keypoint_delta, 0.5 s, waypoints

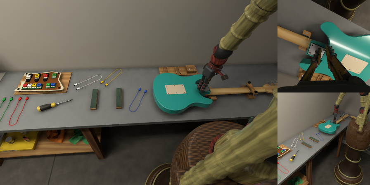R 422 724 622, 0 100 0, -86 0 -50, 18. Base. Camera 832, 2 78 62, 100 -3 0

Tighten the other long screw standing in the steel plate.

R501500505461501518538501482 B500500500
